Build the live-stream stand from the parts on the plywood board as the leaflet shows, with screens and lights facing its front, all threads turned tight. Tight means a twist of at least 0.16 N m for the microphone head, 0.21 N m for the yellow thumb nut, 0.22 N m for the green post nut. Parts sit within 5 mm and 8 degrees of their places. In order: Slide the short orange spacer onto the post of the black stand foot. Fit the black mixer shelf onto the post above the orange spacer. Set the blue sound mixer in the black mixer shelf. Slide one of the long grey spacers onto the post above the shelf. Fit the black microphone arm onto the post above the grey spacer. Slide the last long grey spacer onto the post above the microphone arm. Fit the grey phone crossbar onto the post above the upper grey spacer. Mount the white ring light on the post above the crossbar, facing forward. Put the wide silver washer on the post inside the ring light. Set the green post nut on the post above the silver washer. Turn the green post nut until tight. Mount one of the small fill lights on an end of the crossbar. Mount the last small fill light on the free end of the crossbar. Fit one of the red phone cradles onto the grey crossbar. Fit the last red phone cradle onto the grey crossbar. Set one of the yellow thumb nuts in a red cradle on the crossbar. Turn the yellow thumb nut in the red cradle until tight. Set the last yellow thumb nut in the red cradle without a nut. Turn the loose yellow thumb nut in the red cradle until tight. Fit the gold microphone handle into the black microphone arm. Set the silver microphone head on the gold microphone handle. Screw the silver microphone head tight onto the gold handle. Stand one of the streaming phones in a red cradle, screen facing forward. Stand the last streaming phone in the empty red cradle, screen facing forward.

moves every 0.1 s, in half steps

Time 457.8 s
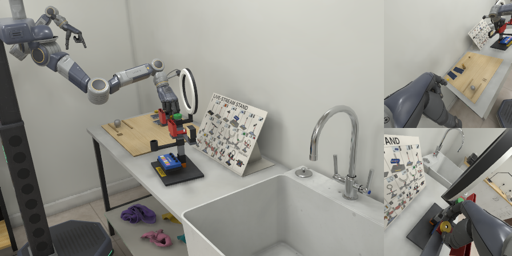C521 R465647679500600499544499410021t511529624i525563625m507566626r490543556l478542551e389607659 L322584836501598482400500491062t515505624i515401626m506456574r490460566l479460559e237583837

R497498497500532500500t511517495
R499500498500566500500e541472557
R498500501500556500500
R498498499500524500500t511517495
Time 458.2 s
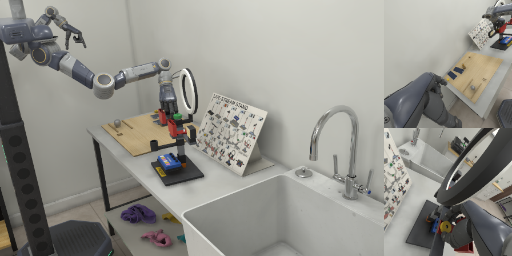C521 R465647679500600499513499401020t512529624i525563625m507566626r490543556l478542551e394603666 L322584836501598482400499491062t515505624i515401626m506456574r490460566l479460559e237583837

hold
R495498497
R495498497500504500500
R498500499500524500500
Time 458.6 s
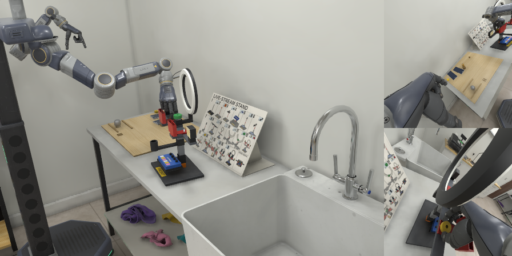C521 R465647678500600499511499401020t512529624i525563625m507566626r490543556l478542551e394603667 L322584836501598482400500491062t515505624i515401626m506456574r490460566l479460559e237583836

R498500499500548500500
R498498499501542502500
hold
R499498498
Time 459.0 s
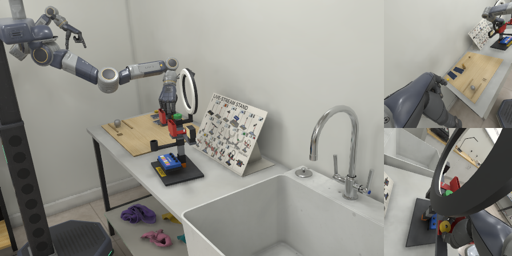C521 R465647678499600500486499401020t511529624i525563625m507564625r490543556l478542551e398599674 L322584836501598482400500491062t515505624i515401626m506456574r490460566l479460559e237583837

hold
Rt510514497i497492498m499494498
Rt504506499i499497499m500497499
Rt500499500i500501500m500501500
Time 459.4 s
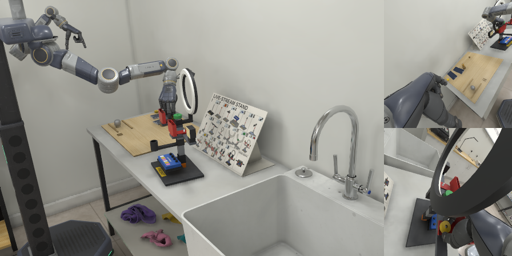C521 R465647678499600500486499401021t510528624i525564626m507565626r490543556l478542551e398599674 L322584836501598482400500491062t515505624i515401626m506456574r490460566l479460559e237583837

Rt501498500i501502500m500502500
Rt501497500i500503500m500503500
Rt501496500i500504500m500504500
Rt503495500i499506500m500505500r500498504l500499503
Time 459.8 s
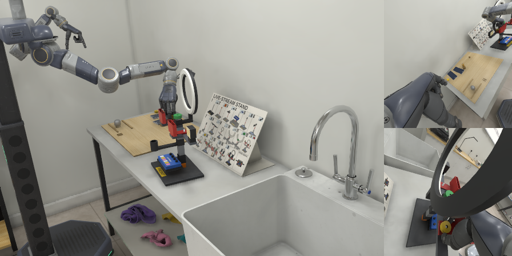C521 R465647678499600500486499401029t510524624i525568626m507569626r490543556l478542551e398599674 L322584836501598482400499491062t515505624i515401626m506456574r490460566l479460559e237583837

Rt503497500
Rt504498500r500498507l501498506
Rt502500500l500499503
Rl500500503
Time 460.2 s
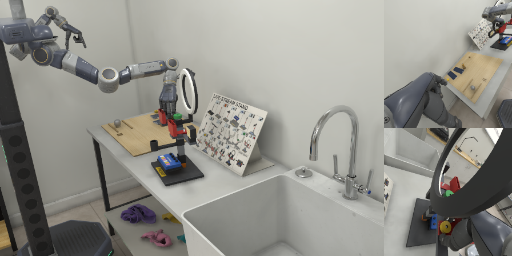C521 R465647678499600500486499401035t514522624i524571626m507572626r490541563l478540556e398599674 L322584836501598482400500491062t515505624i515401626m506456574r490460566l479460559e237583837

R498492499t501500500i499500500r500500502l500500502
R498482499r500500502
R498472499r500500502
R499466498r500500502l501500501
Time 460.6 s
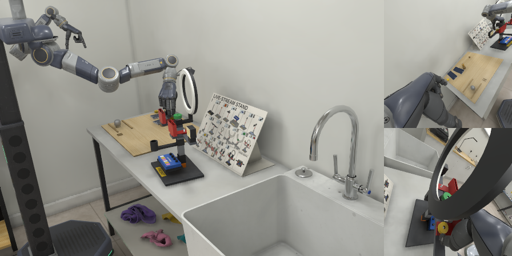C521 R465643679499600500486499401035t515522624i523571626m507572626r490541565l478540558e399598673 L322584836501598482400500491062t515505624i515401626m506456574r490460566l479460559e237583837

R499458498
R498452499
R498456499l500499501e509472489
R499466498e508466483
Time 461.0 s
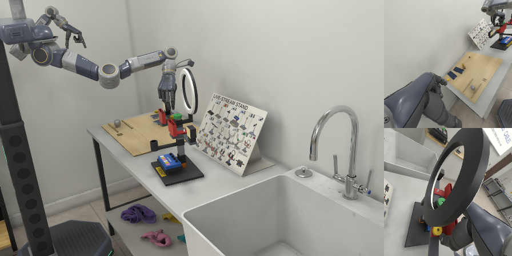C521 R465634678499600500486499401035t515522624i523571626m507572626r490541566l479539559e400594672 L322584836501598482400500491062t515505624i515401626m506456574r490460566l479460559e237583837

R498482499e506476490
R498494499
hold
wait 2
Li501500500m500500503
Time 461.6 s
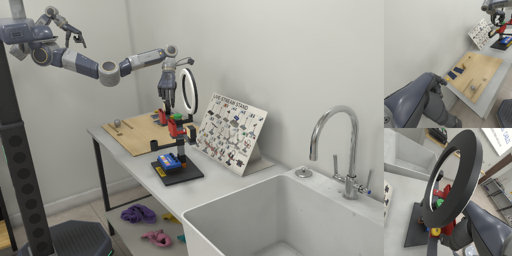C521 R465632678499600500486499401035t515522624i523571626m507572626r490541566l478539560e401591670 L322584836501598482400499491062t515505624i515401626m506456574r490460566l479460559e237583837

Lt500502500i503497500m499498518
Lt500505499i506495499m499478541
Lt500506499i507494499m500456545
Lt500505499i506496499m501446533
